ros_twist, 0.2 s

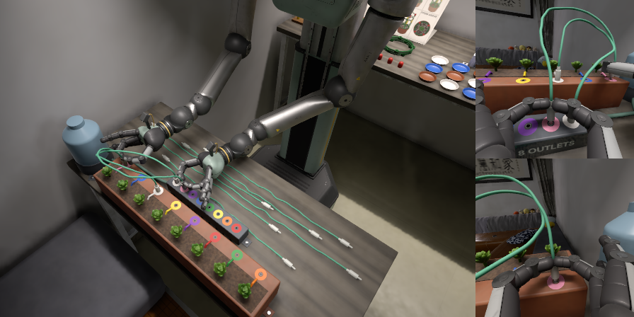R 720 -205 124, 99 -10 -4, -10 -100 0, 0, tips 0 -10 130, 23 77 146, 0 6 132, -23 77 145. L 648 -33 79, 98 -21 -3, -21 -98 0, 1, tips 0 5 128, 23 -103 128, 0 -14 130, -23 -103 128. Base. Camera 970 460 855, -49 -41 -76, -64 77 0

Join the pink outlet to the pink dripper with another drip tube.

right_twist: {linear: {x: 0.000, y: 0.000, z: 0.000}, angular: {x: 0.00, y: 0.00, z: 0.00}}
right_gripper: {position: 0.000}
right_thumb: {thumb_x: 0.000, thumb_y: 0.000, thumb_z: 0.000}
right_index: {index_x: 0.000, index_y: 0.000, index_z: 0.000}
right_middle: {middle_x: 0.000, middle_y: 0.000, middle_z: 0.000}
right_ring: {ring_x: 0.000, ring_y: 0.000, ring_z: 0.000}
left_twist: {linear: {x: 0.000, y: 0.000, z: 0.000}, angular: {x: 0.00, y: 0.00, z: 0.00}}
left_gripper: {position: 0.000}
left_thumb: {thumb_x: 0.000, thumb_y: 0.000, thumb_z: 0.000}
left_index: {index_x: 0.000, index_y: 0.000, index_z: 0.000}
left_middle: {middle_x: 0.000, middle_y: 0.000, middle_z: 0.000}
left_ring: {ring_x: 0.000, ring_y: 0.000, ring_z: 0.000}
cmd_vel: {linear: {x: 0.000, y: 0.000}, angular: {z: 0.00}}
